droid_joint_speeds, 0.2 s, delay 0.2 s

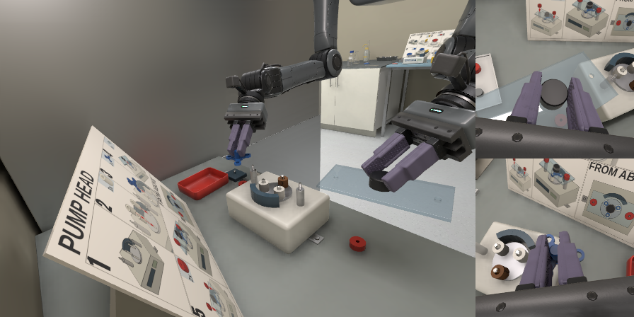R joints 9 -11 4 86 -22 -44 170, 634 -94 981, 73 36 -58, 44 -90 -1, 14. L joints 12 -13 30 92 -52 -51 173, 606 213 1003, 73 -38 -57, -47 -88 0, 33. Torso joints 583. Base. Camera 963 338 1199, -55 -73 -41, -76 64 -12

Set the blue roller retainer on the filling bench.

[0.11, 0.05, 0.22, -0.64, 0.11, 0.52, -0.19, 0.91, 0.00, 0.00, 0.00, 0.01, 0.00, -0.01, 0.01, 0.74, -0.004, 0.000, 0.000, 0.00]
